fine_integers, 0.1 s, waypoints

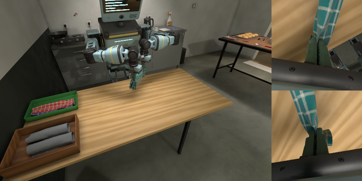R 538 -60 169, -8 -1 -100, 73 68 -7, 3. L 406 77 167, -2 -9 -100, -72 -69 7, 3. Base. Camera 1341 -346 681, -76 28 -59, 37 93 -4
53826,-5957,16915,-12223,-28158,644,316,40586,7726,16744,28146,-11895,301,270,0,0,0

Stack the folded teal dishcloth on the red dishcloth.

56006,-5487,16911,-10156,-29072,838,0,41086,6400,16781,28914,-9933,403,0,-43,45,6
